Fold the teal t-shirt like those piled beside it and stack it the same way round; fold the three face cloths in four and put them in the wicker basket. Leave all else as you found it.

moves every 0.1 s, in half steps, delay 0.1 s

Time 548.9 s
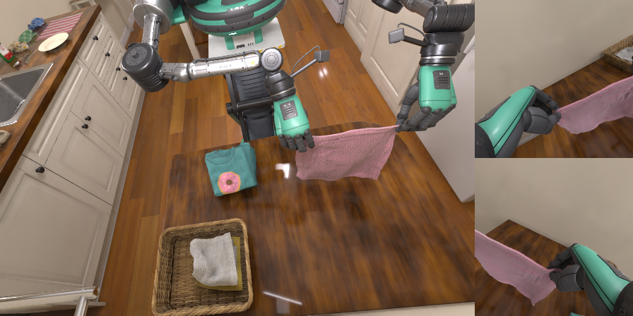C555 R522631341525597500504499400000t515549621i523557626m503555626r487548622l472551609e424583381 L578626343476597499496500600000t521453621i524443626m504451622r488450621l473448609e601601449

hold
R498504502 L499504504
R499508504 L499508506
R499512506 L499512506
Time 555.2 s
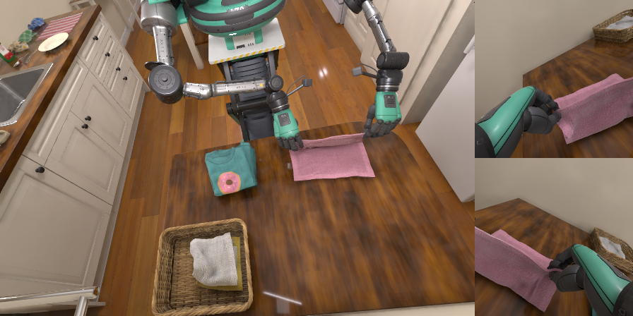C555 R521674371524597494504493400000t515549621i523557626m503555626r487548622l472551609e426604389 L577670370476597492497507600000t521453621i524442626m504451622r488450621l473448609e589614483

R500516480506500501500 L501516471504500501500
R502516481506500499500 L501518471504500501500
R502516479504502499500 L501520471504500499500
R501516482504502501500 L501522471504500499500
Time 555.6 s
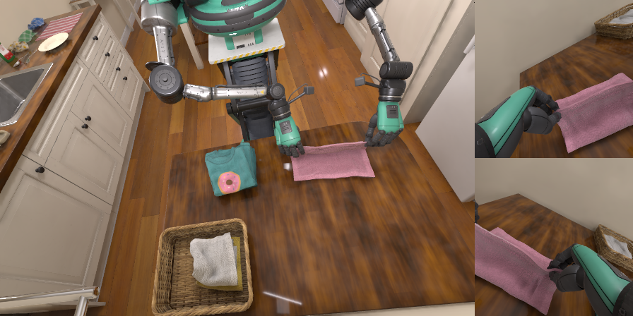C555 R521678367524597498504497400000t515549621i523557626m503555626r487548622l472551609e427605389 L577674364475597496497503600000t521453621i524442626m504451622r488450621l473448609e590616475

R501516482504500501500 L501522473504500499500
R501516482504500499500e506496499 L501522475504500499500
R501518484504500499500 L501520475504500499500
R501516484504500499500 L502520477504500501500
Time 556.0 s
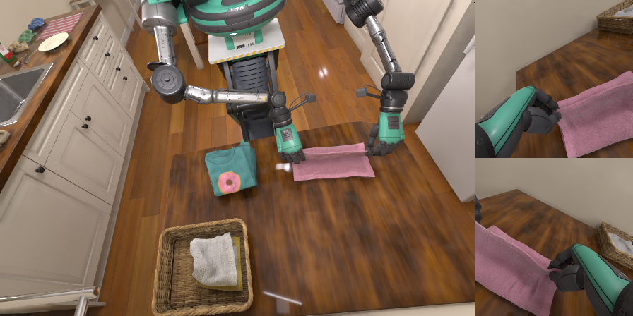C555 R522681363524597501503501400000t515549621i523557626m503555626r487548622l472551609e428605390 L578679358476597499497500600000t521453621i524442626m504451622r488450621l473448609e589619467

R501516485504500501500 L502520479
R501514485 L500520480504498499500
R500514488502500500500 L500516480
R500514488504500499500 L501514482502500500500
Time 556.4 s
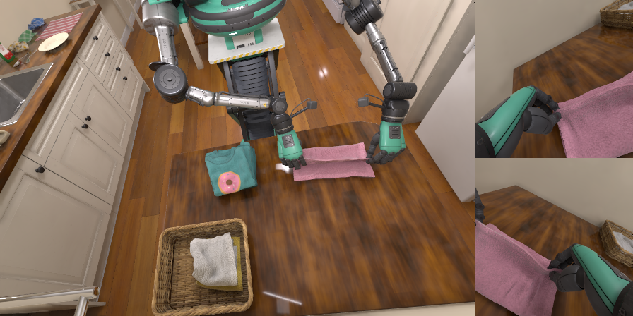C555 R522685360524597504504503400000t515549621i523557626m503555626r487548622l472551609e430606390 L578683354475597502496497600000t521453621i524442626m504451622r488450621l473448609e587621461

R500512488 L501514484502500500500
R500510490 L499512486502500500500
R500508492502500500500 L502510487502500500500
R500506492 L502508489
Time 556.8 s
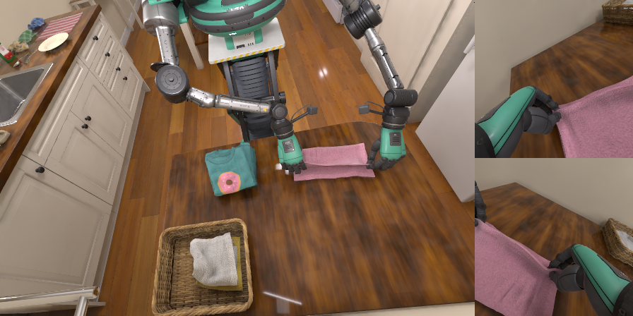C555 R522687357524597505504505400000t515549621i523557626m503555626r487548622l472551609e431606390 L578686351475597504496495600000t521452621i524442626m504451622r488450621l473448609e585622456

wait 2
R500500500
hold
L500500500
R500500498504500501500 L500502498502500500500
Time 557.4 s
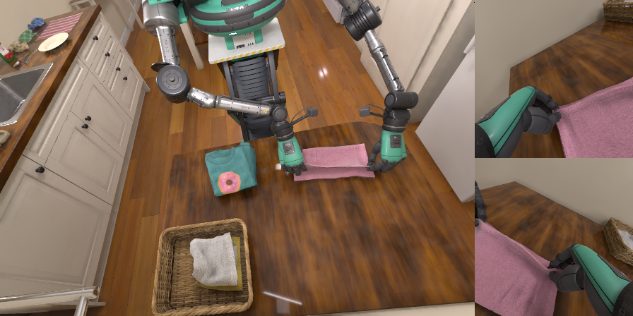C555 R522688357524597506504505400000t515549621i523557626m503555626r487548622l472551609e431607391 L578687350476597504496495600000t521452621i524442626m504451622r488450621l473448609e585623454

R501502496506500501500 L499502496506500501500
R500502492508500500500 L500502492508500500500
R500504492508500500500 L500504492510500500500
R500504490510500500500 L500506492510500500500
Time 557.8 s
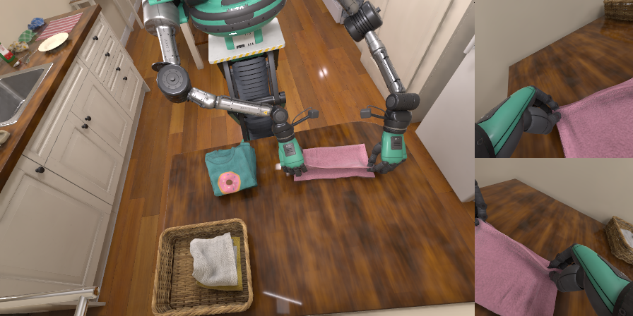C555 R522689356524597510504509400000t515549621i523557626m503555626r487548622l472551609e432606390 L578687349475597507496492600000t521452621i524442626m504451622r488450621l473448609e585622452

R502504491510500500500 L502504491510500500500
R500504492508500500500 L501504494508500500500
R501502494506500501500 L501502496508500500500
L501502496
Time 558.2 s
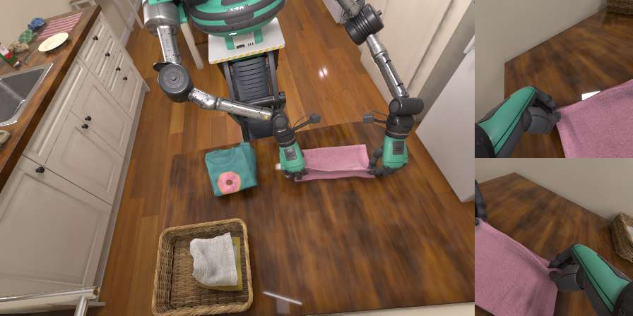C555 R522690354524596516504516401000t515549621i523557626m503555626r487548622l472551609e433606390 L579689347475596514496484599000t521452621i524442626m504451622r488450621l473448609e584622447

L500500498
hold
hold
hold
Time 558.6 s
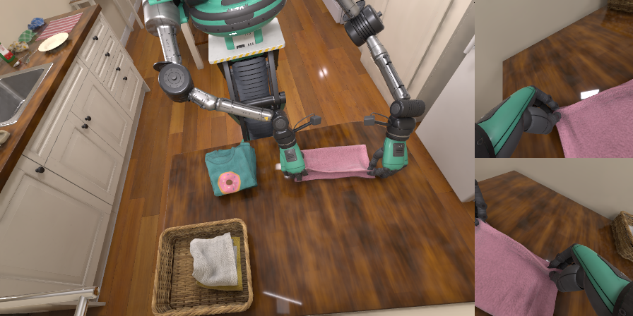C555 R523690354523596518504517402000t515549621i523557626m503555626r487548622l472551609e434606390 L579689347475595516496482598000t521452621i524442626m504451622r488450621l473448609e583622445

Rt504524486i496478490m501490494
R498500502t502513494i497485494m501494497r500503500l500503500
Rt501494502i497498498m501502499r500510500l499507500
R499500504t500488504i498499499r500508500
Rt500480504i498505499m501508500r500510500l500511500
R498498502t500483503i498498498m501502499r500503500l501504500
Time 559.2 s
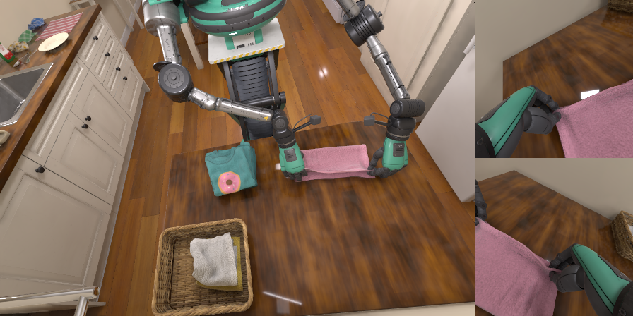C555 R522690354523596518504517402000t516547622i522560626m504557626r487556622l472556609e433606390 L579689347475595516496482598000t521452621i524442626m504451622r488450621l473448609e583622445

R498498502t500487501i499505499m500507500r500507500l500507500
R499498504t500498500i500501500m500501500r500502500l500502500
Rt500496500i501507501m500506501r500507500l500507500e501494496
R498498502t500500499i501503501m500502500r500503500l501504500
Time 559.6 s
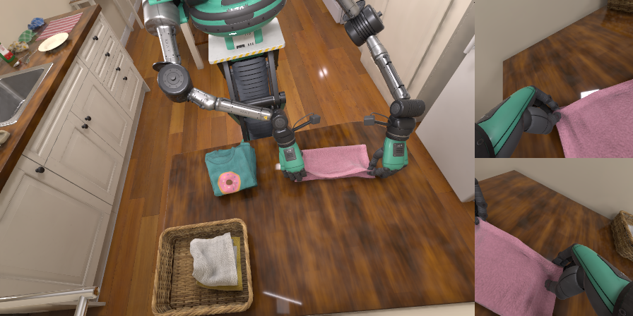C555 R522690355523596518504517402018t515529625i520562625m504563625r487562622l472564609e433606390 L579689347475595516496482598000t521452621i524442626m504451622r488450621l473448609e583622445

R500496502t500494500i500508500m500508500r500508500l501508500
R498498502t500499500i500501500m500501500r500502500l500501500
R498498502t500494500i500506500m500506500r500506500l500506500
R498498502t500498500i500501500m500501500r500501500l500501500
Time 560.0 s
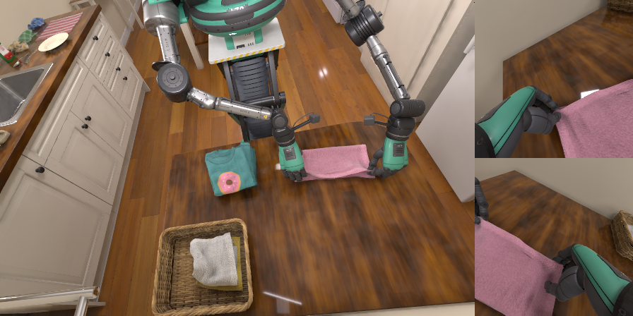C555 R522689355523596518504517402027t515526624i521568625m504568625r487568622l473570609e433605390 L579689347475595516496482598000t521452621i524442626m504451622r488450621l473448609e583622445

R501498504t500493500i500507500m500507500r500507500l500507500
Rt500492500i500508500m500508500r500508500l500508500
R500500502
hold
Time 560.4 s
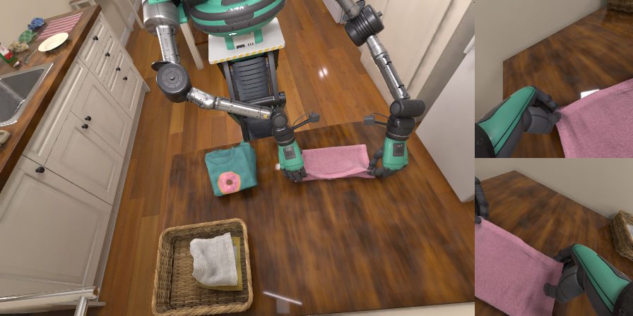C555 R522689356523596518504517402038t515520624i521573626m504574626r487574622l472576609e432605390 L579689347475595516496482598000t521452621i524442626m504451622r488450621l473448609e583622445

hold
hold
R496498499t500499500i500501500m500501500r500501500l500501500
R493498497t500498500i500502500m500502500r500502500l500502500
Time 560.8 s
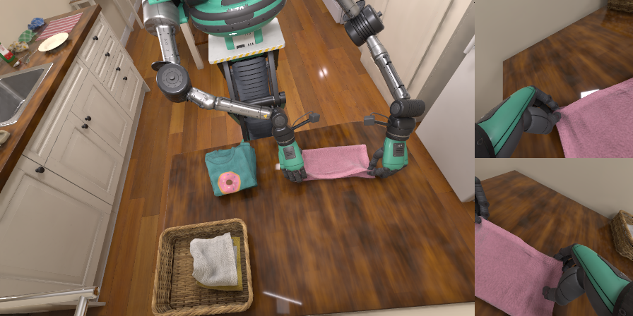C555 R522689356523596518504517402046t515516624i521578626m504578626r487578622l472580609e432605390 L579689347475595516496482598000t521452621i524442626m504451622r488450621l473448609e583622445

R489496496498500500500t500497500l500502500
R487496496496500501500t500498500i500502500
R487496494496500503500t500497500i500503500m500503500r500503500l500503500
R489496494496500503500m500502500l500502500
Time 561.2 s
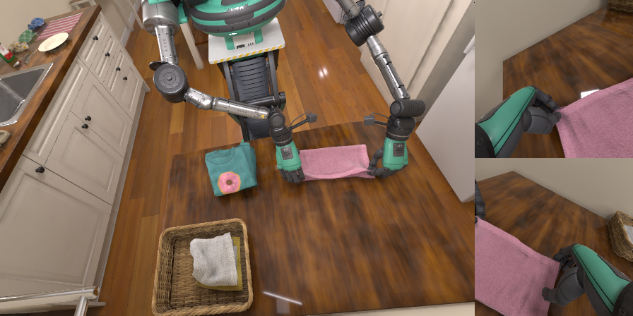C555 R519689355523596516504516401051t515514624i521580626m504580626r487580622l472582609e430605389 L579689347475595516496482598000t521452621i524442626m504451622r488450621l473448609e583622445

R487494494494500503500t500497500i500503500m500503500r500503500l500503500
R485494495494500503500
R487494494494500503500t500498500m500502500r500502500
R487494494494500503500t500498500i500501500m500502500l500501500
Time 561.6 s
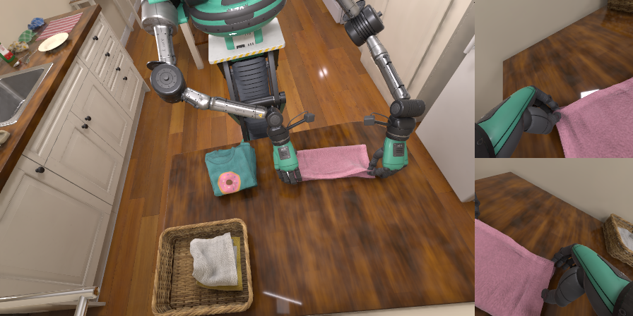C555 R517688354521597513503512401057t515511624i521583626m504583625r487583622l472586609e428604389 L579689347475595516496482598000t521452621i524442626m504451622r488450621l473448609e583622445

R489494494495500505500i500501500
R491494494495500505500r500501500l500501500
R493496495i500501500
R493496497498500500500
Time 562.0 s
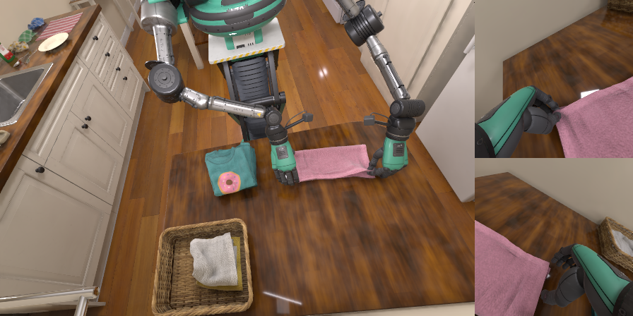C555 R514687352518598509503508400059t515510624i521584626m504584625r487584622l472587609e427603389 L579689347475595516496482598000t521452621i524442626m504451622r488450621l473448609e583622445

R496496499498500500500
R498498498
hold
hold
R500496500500498500500
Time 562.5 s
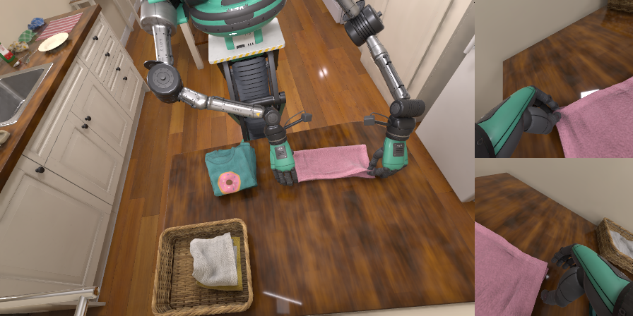C555 R513686352517598508503508400060t515509624i521584626m504584625r487585622l472587609e427603388 L579689347475595516496482598000t521452621i524442626m504451622r488450621l473448609e583622445

R500494500498496502500 L500500502t498481491i496517493m501500500r500498500l500498500
R500492500498494502500 L500498502498500498500t495499499i497506497m500494502r500493500l499493500
R502490502498494502500 Lt495510503i498501499m500492503r500492500l499493500
R502488502498494500500 Lt495518503i499496499m499486503r500489500l499489500
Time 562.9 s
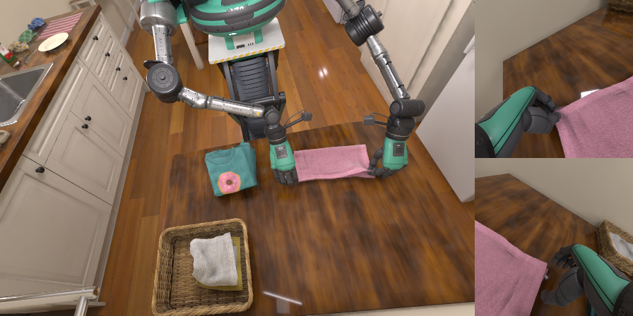C555 R513685352516598508505507400060t515509624i521584626m504584625r487585622l472587609e426602388 L579689347475596516496483598000t520452621i522441626m505450622r488448621l473446609e584622446

R502488502498492500500 L502500502t495515503i499501499m499491503r500496500l501496500
R502488502498492502500e498486492 L502498502t497514501i499494499m499490501r500493500l500493500
R502486502498492502500 Lt499503500i500498500m500498500r500498500l501497500
R504484501498490502500 Lt500506500i500493500m500494500r500493500l500492500
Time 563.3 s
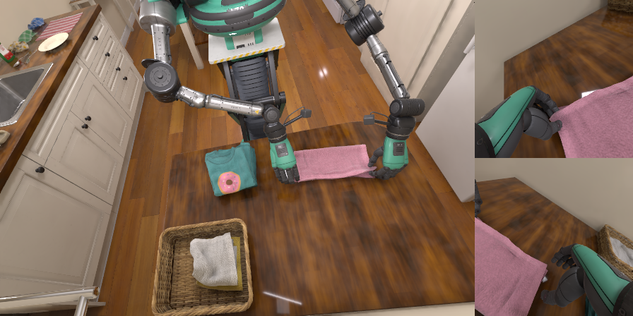C555 R514683352515599507511506401060t515509624i521584626m504584625r487585622l472587609e426601387 L579689347476596515496484599016t515469625i521439625m504438626r488439621l472438609e584622446

R504484501498490502500 L502498502498500500500t501501500i500497501m500499500r500497500l500496500
R504482501496490503500 Lt501506500i500493500m500494500r500492500l500492500
R505482503496488503500 L502498502t500502500i500498500m500499500r500498500l500498500
R505482503496484503500 L502496500498500498500t500507500i500494500m500493500r500493500l500493500
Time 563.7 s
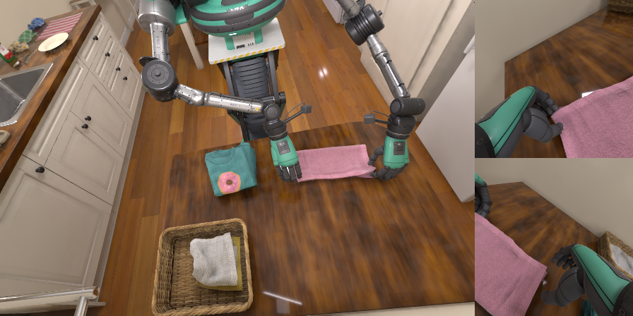C555 R515679352513599506518504402060t515509624i521584626m504584625r487585622l472587609e425598386 L579688347475596514496484599025t515473624i521433626m504433625r487433621l472431609e584622447

R507480503498478502500 L504496499496500499500t500502500i500499500m500498500r500499500l500499500
R511476504498474502500 L506496499496500501500t500507500i500493500m500493500r500494500l500494500
R513476506498472502500 L508496498496500501500t500501500i500498500m500499500r500499500l500499500
R517474505496472503500e502472489 L510496500494500499500t500506500i500493500m500494500r500494500l500494500
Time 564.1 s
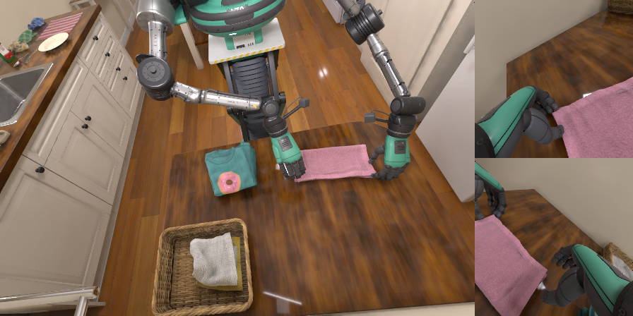C555 R516675353510599506532503405060t515509624i521584626m504584625r487585622l472587609e424595384 L580688347476596512496486599035t515478624i521429625m504428625r487428621l472426610e584622447

R520474506496470503500e504470489 L510494500t500502500i500499500m500499500r500498500l500498500
R522472508496470503500e504472491 L510494500496500501500t500507500i500494500m500494500r500493500l500493500
R522474508498470502500e507478493 L510494500494500501500t500502500i500499500m500499500r500498500l501499500
R524474508498470502500e509474492 L511494502494500499500t500504500i500496500m500495500r500496500l501496499
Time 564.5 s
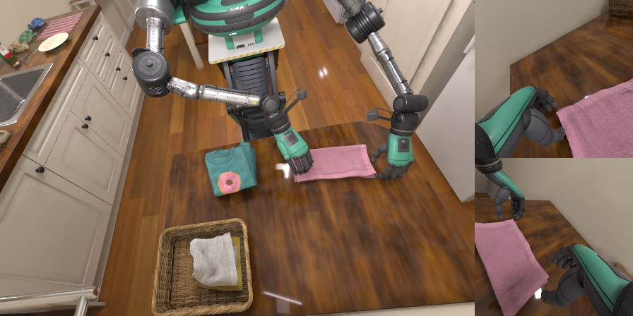C555 R520670354507600505552501414060t515509624i521584626m504584625r487585622l472587609e424589382 L582687347476597509496490599044t515483624i521424625m504424626r487423622l472421610e585622449

R525474505496470501500e511474492 L511492504496500499500t500501500i500499500m500499500r500499500l500499499
R526474507496470501500 L511490504496500499500t500503500i500497500m500497500r500497500l500497500
R524476508498472502500 L511490504494500501500r500498500l500498500
R515484505498482502500 L507492503496500501500
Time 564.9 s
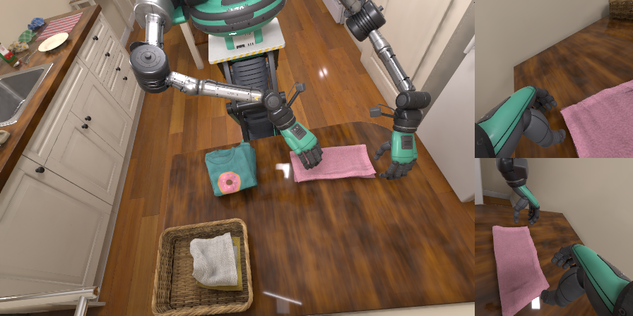C555 R525665355504600504569500428060t515509624i521584626m504584625r487585622l472587609e427584381 L585685347476597505496494600051t515486624i521421625m504420626r487420622l472417609e586621451

hold
hold
hold
R509494502500490500500 L507490505498500500500i500499500
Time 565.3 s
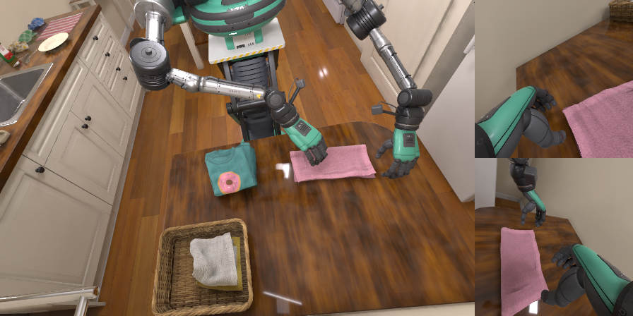C555 R527663356503600504575500434060t515509624i521584626m504584625r487585622l472587609e428582380 L586684348476597504496495600054t515488624i521419625m504419626r487418622l473416609e587621452

R518488507500482500500 L514482508494500499500t500501500m500499500r500499500l500499500
R524486508500478500500 L518478511492500500500
R524488508498478500500 L519480513494500499500t500502500i500499500m500498500l500499500
R522488506498478500500 L519478513494500501500r500499500
